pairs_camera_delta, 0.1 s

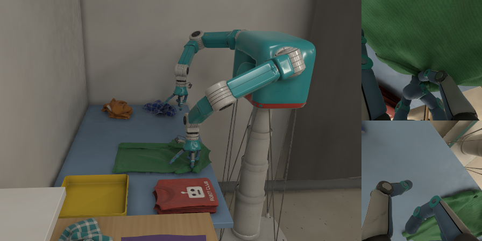R -4 -80 1854, -4 93 38, 11 38 -92, 46, tips 0 -30 123, -17 0 79, 0 30 123, -98 0 106. L 50 209 1489, -1 98 18, -11 -18 98, 0, tips 0 2 119, 99 0 106, 0 -11 124, 17 0 79. Base. Camera 786, 4 -92 -38

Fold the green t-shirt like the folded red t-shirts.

R: position x=+0 y=+0 z=+0 grip=+1 thumb thumb_x=+0 thumb_y=+0 thumb_z=+0 index index_x=+0 index_y=+0 index_z=+1 middle middle_x=+0 middle_y=+0 middle_z=+0 ring ring_x=+0 ring_y=+0 ring_z=+0 | L: position x=-2 y=-28 z=+2 rotation rx=+0.2 ry=-0.6 rz=+0.2 grip=+1 thumb thumb_x=+0 thumb_y=-3 thumb_z=-2 index index_x=-1 index_y=+0 index_z=+0 middle middle_x=+0 middle_y=+10 middle_z=-5 ring ring_x=+0 ring_y=+0 ring_z=+1 | base forward=+0 left=+0 turn_left=+0.0
